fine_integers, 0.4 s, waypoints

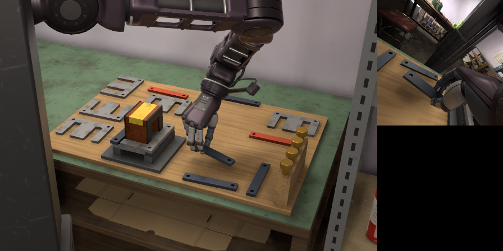R 215 -412 57, 0 1 -100, -66 75 0, 14, tips 12 23 105, 21 50 105, 6 50 105, -8 36 47, -18 35 43. Base. Camera -756 -202 700, 85 -15 -51, -17 -98 1
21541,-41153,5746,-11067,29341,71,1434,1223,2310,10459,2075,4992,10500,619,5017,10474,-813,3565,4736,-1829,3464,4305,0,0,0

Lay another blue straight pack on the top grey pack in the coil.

28886,-40618,7355,-1971,31320,102,0,1533,4688,9612,1834,3894,10070,507,4084,10034,-824,3494,4800,-1808,3466,4304,26,57,8
